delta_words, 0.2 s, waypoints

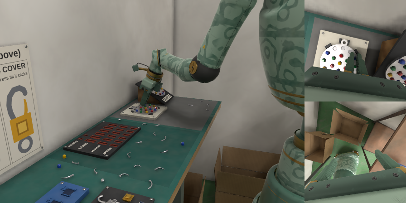R 646 239 1240, 0 100 0, 97 0 22, 110. L -41 362 1088, -35 93 15, 39 0 92, 8. Base. Camera 392, 0 31 95, 100 1 0

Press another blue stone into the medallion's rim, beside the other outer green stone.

R right 0 L down 1 near 1 tipright 1 open 10 B500500500
